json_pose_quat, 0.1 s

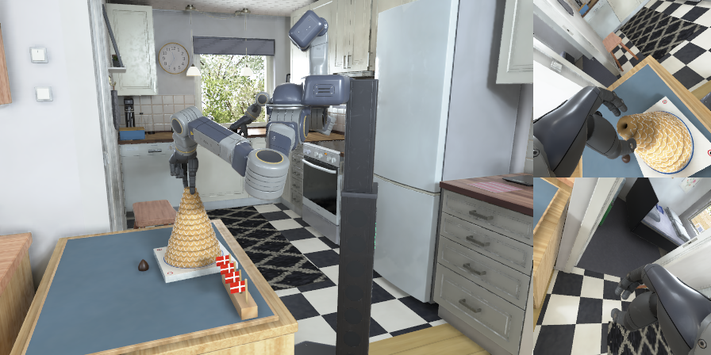R 457 -385 291, 1 0 -100, 98 20 1, 23, tips 15 28 124, 24 66 125, 6 65 125, -10 40 66, -22 39 60. L 370 270 255, 0 0 -100, -58 81 0, 49, tips 15 -15 125, 24 -79 126, 6 -79 125, -10 -41 65, -21 -40 59. Base. Camera -175 1310 547, 27 -94 -22, -96 -28 -1
{"right": {"position": [0.457, -0.385, 0.291], "rotation": [0.002, 0.631, 0.776, 0.002], "gripper": 0.023, "thumb": [0.015, 0.028, 0.124], "index": [0.024, 0.066, 0.125], "middle": [0.006, 0.065, 0.125], "ring": [-0.010, 0.040, 0.066], "little": [-0.022, 0.039, 0.060]}, "left": {"position": [0.370, 0.270, 0.255], "rotation": [0.001, 0.307, -0.952, 0.001], "gripper": 0.049, "thumb": [0.015, -0.015, 0.125], "index": [0.024, -0.079, 0.126], "middle": [0.006, -0.079, 0.125], "ring": [-0.010, -0.041, 0.065], "little": [-0.021, -0.040, 0.059]}, "base": [0.000, 0.000, 0.000]}

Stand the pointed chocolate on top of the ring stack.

{"right": {"middle": [0.006, 0.066, 0.125], "ring": [-0.010, 0.040, 0.065], "little": [-0.021, 0.039, 0.060]}, "left": {"position": [0.372, 0.271, 0.264], "rotation": [-0.001, 0.305, -0.952, 0.001], "ring": [-0.010, -0.040, 0.066], "little": [-0.021, -0.039, 0.059]}}
